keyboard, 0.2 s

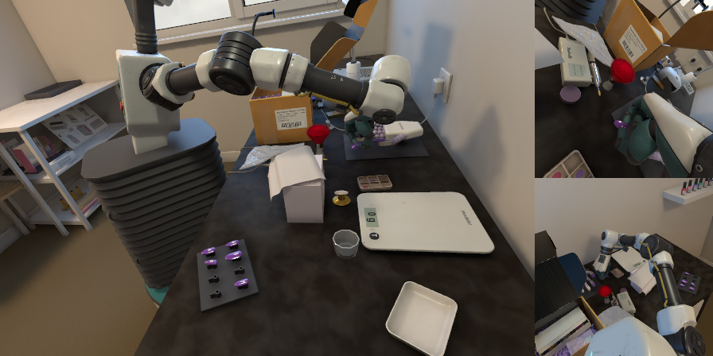R 189 387 679, 9 100 -2, -33 5 94, 0, tips 19 35 107, 19 55 107, 7 44 67, -10 42 60, -22 41 55. Base. Camera 1195, -9 55 83, 99 16 0

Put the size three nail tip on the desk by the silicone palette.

> d3 f19 s14 q2 l1
